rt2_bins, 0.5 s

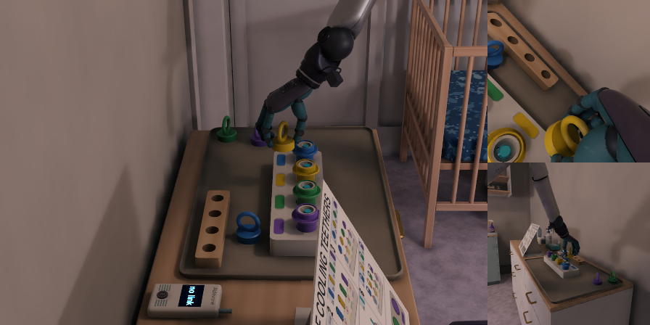R 605 -29 121, 1 -1 -100, 99 16 1, 42, tips 15 19 124, 21 77 126, 3 75 126, -12 68 122, -28 70 109. Base. Camera 665 1368 839, 2 -87 -48, -100 0 -4

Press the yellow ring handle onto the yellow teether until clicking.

0 99 159 125 128 129 176 184 126 121 134 128 132 130 128 130 130 128 128 128 128 128 128 128 128 128
